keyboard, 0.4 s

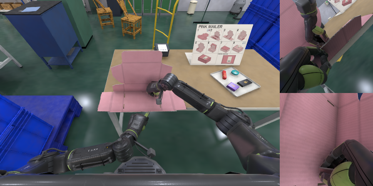R 96 577 433, 29 94 21, -87 17 46, 1, tips 15 38 124, 20 51 122, 4 55 124, -12 56 121, -27 55 109. L 17 576 243, 15 91 39, -32 42 -85, 0, tips 33 -78 95, 29 -106 123, 6 -40 64, -10 -38 58, -22 -38 54. Base. Head 0 52. Camera 1394, 0 79 62, 100 0 0

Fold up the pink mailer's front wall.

R> x1 L> a4 r16 w51 k12 e2 j5 index 0 -3 -2
